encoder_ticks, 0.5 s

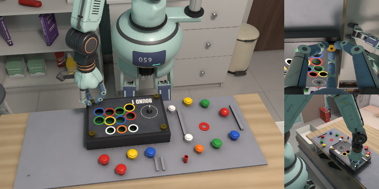R joints 32 30 120 10 24 167, 342 -227 858, 1 0 -100, -89 46 -1, 15, tips 0 -15 146, 13 7 146, -14 7 147. Torso joints 283. Base. Camera 1059 -87 1583, -71 4 -70, 5 100 1
2411,2388,3409,2158,2322,3950,15,0,-15,146,13,7,146,-14,7,147,283,0,0,2048

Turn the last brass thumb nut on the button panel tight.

2410,2386,3412,2155,2318,3553,29,0,-23,146,20,12,146,-21,12,146,283,0,0,2048
